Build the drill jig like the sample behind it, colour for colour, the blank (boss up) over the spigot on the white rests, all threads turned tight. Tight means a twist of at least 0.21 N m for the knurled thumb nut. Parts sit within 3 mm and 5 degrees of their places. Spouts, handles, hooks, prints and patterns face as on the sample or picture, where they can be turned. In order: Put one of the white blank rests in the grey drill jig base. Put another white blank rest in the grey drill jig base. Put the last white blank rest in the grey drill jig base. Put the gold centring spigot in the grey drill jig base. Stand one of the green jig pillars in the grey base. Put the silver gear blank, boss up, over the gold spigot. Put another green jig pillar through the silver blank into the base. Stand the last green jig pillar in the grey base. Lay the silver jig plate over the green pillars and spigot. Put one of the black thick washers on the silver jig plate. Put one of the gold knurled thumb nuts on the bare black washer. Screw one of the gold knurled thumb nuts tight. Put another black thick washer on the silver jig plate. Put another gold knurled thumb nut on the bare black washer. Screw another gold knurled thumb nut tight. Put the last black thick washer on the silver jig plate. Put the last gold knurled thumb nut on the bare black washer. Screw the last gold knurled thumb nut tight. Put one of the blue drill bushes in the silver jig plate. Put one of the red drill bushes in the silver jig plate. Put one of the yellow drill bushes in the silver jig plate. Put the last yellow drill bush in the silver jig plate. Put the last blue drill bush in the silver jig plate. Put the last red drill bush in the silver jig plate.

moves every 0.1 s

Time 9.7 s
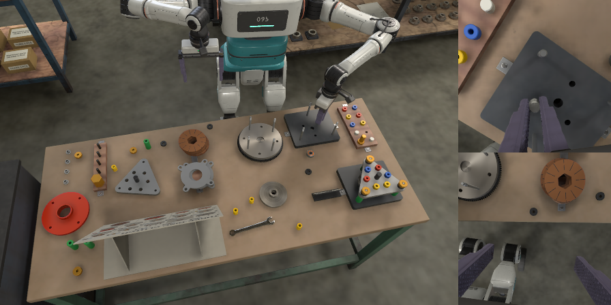C557 R474730485500600500400500493128e411676525 L598779472500600500441500419017e652702523

L500511500
L500512500
L500513500
L500510500
L500508500
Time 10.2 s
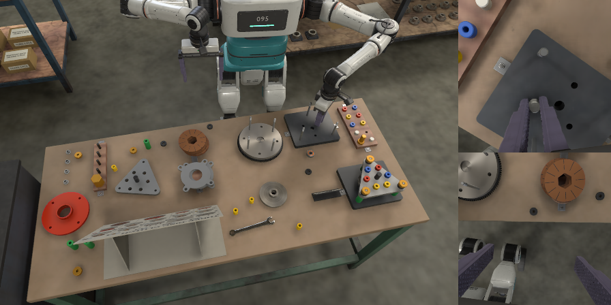C557 R474730486500600500400500493128e411676525 L598782472500600500441500419017e652704523

hold
hold
L500504500
L500501500500500500510
L500500500500500500509
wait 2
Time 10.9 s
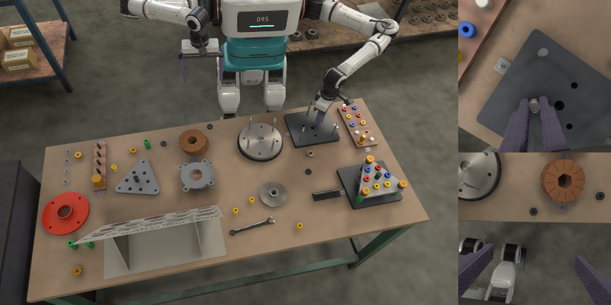C557 R474730485500600500400500493128e411676525 L598782472500600500441500419024e652704523

hold
hold
L500498500
L500493500
L500485500
L501472500
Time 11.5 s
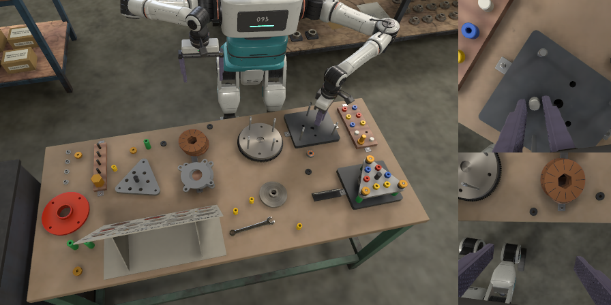C557 R474730485500600500400500493128e411676525 L598779472500600500441500419026e652702523

L503461499500501500500e501484503
L508456497e502482505
L514458495501502500503e502483506
L522468492501502500500
L530478489500502500500
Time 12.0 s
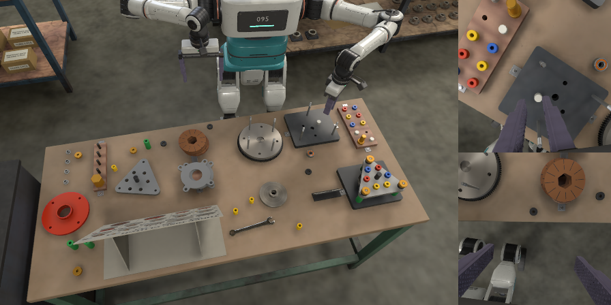C557 R474730485500600500400500493128e411676525 L604758470500600500439500421026e653694526

L537489486
L543497484500501500500
L545502483500502500500
L544504484500502499500
L538512486
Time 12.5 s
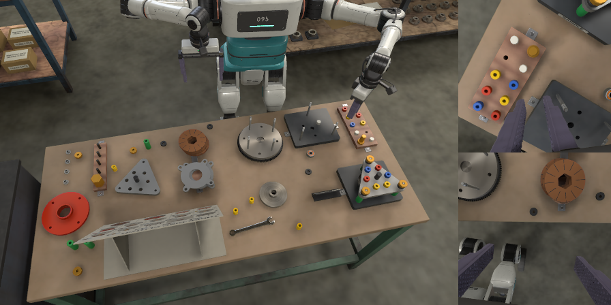C557 R474730485500600500400500493128e411676525 L626755462499600500436500423029e657696530

L530522489500501499500
L520532493500502499500
L512536495e501509500
L506530498499501500500
L501519499
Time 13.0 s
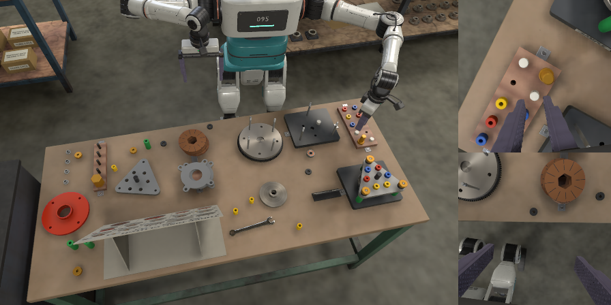C557 R474730485500600500400500493128e411675525 L637771458500600501435500424029e657701530

L500509500
hold
hold
hold
L500505500
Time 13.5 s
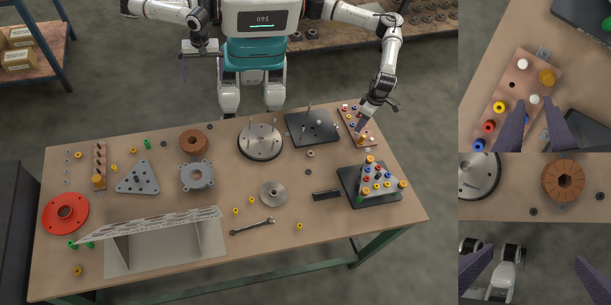C557 R474730485500600500400500493128e411676525 L637773458500600500434500425029e657702530

L499511500
L499515500
L499516500
L500515500
L500511500
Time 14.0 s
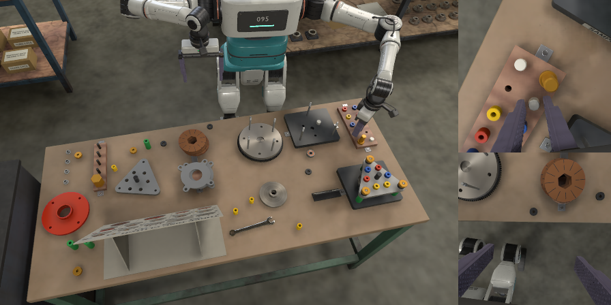C557 R474730485500600500400500493128e411676525 L636781458500600500434500425029e657704530

L500506500
hold
hold
L500500500500500500472
hold
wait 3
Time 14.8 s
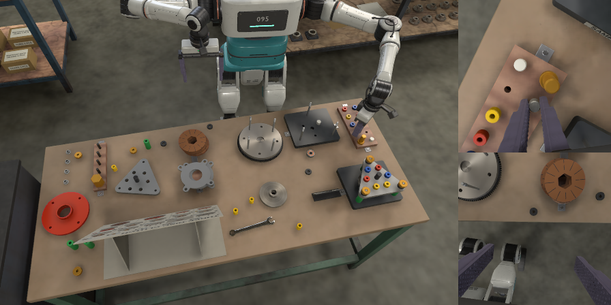C557 R474730485500600500400500493128e411676525 L636782458500600500434500424017e657705530

hold
hold
hold
L500492500
L500481500
L500467500
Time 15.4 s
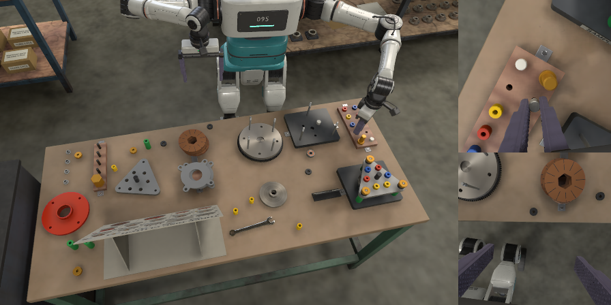C557 R474730485500600500400500493128e411676525 L636776458500600500434500425017e657704530

L499457500
L495450501
L490449502e496479498
L482456504
L474465505
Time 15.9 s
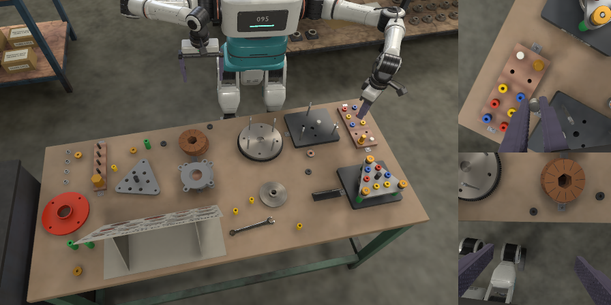C557 R474730485500600500400500493128e411675525 L630751459500600500434500424017e656694530

L464479507
L457491509
L451498510
L449500510
L448501510
